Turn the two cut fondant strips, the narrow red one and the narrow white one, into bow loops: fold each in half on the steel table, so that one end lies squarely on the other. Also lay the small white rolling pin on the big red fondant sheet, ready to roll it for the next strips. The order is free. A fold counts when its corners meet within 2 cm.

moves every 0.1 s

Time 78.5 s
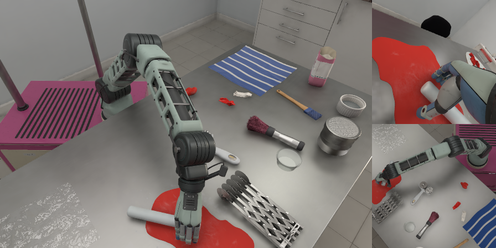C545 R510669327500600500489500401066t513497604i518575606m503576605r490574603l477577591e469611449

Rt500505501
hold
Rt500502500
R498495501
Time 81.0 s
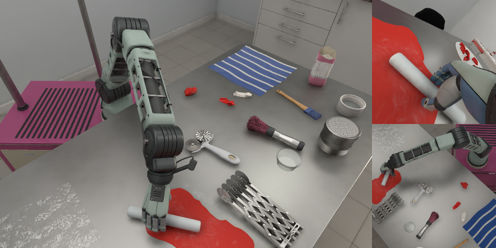C545 R490668332500600500484500401038t513514604i518566606m503564605r490566603l477564592e460601457

Rt500504500i500494500m500495500r500494500l500495500
Rt500503500i500494500m500495500r500494500l500495500
Rt500503500i500494500m500495500r500494500l500495500
Rt500504500i500494500m500494500r500494500l500495500
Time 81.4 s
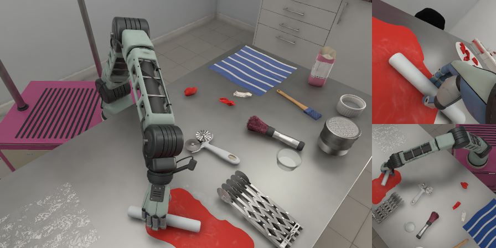C545 R490668332500600500484500401028t513518604i518559606m503558606r490559603l477558592e459601457

Rt500501500i500498500m500494500r500494500l500495500
R499499501t500505499i500496499m500499499r500494500
Rt501514497i499493498m500498498
Rt502523494i499489497m500496498r500496499
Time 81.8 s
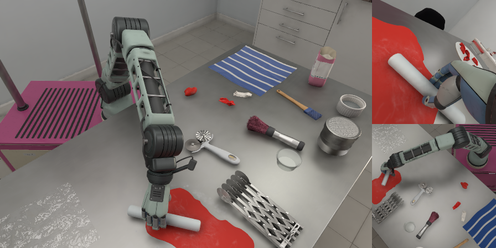C545 R490668332500600500484500401025t513518604i518556606m503556605r490553603l477553592e459601457

R499498501t502523493r500495498
R499494501t502523493i500487496m501493498l500498500
R500489501t501523493
R504483500i500486496
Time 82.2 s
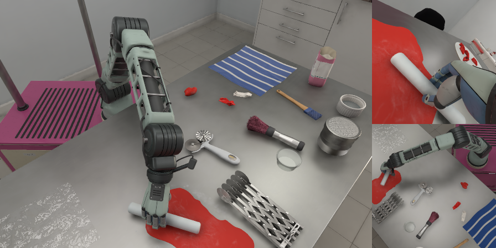C545 R490666332500600500484500401023t514520604i518556606m503555605r489553602l477552592e459600457

R507482499
R505488500
hold
R499497501
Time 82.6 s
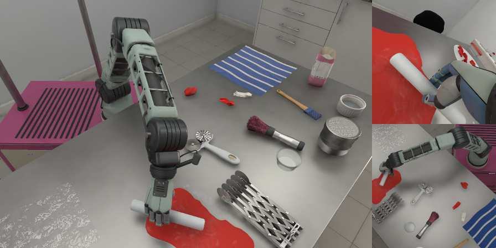C545 R492662332500600500484500401023t514519605i518556606m504555605r489552602l477551592e460601457

hold
R501498500
R508498499500502500500t499523492
R517498497500504500500
R528498495500506500500
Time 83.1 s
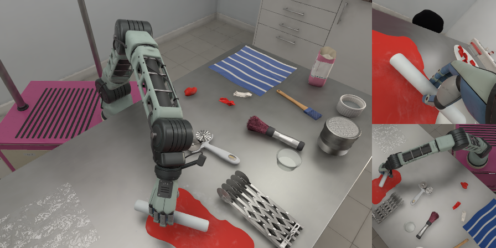C545 R496662331500600500481500402023t514520604i518556606m504555605r489553602l477551592e463603455

R535499493500508500500
R533504493499507500500
R526510495499505500500
R516511498
